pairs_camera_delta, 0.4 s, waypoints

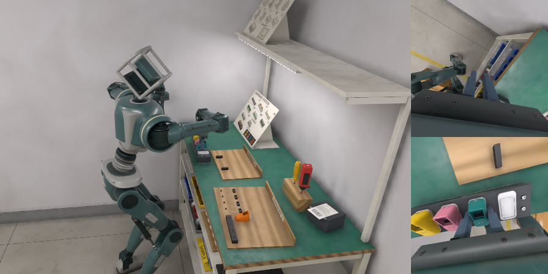R -23 54 2094, -4 91 42, 18 42 -89, 34. L -298 -174 2273, -5 91 42, 89 -15 43, 16. Base. Camera 997, 5 -91 -42

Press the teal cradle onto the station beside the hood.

R: position x=+0 y=-2 z=-1 grip=+11 | L: position x=+0 y=-1 z=+0 | base forward=+0 left=+0 turn_left=+0.0
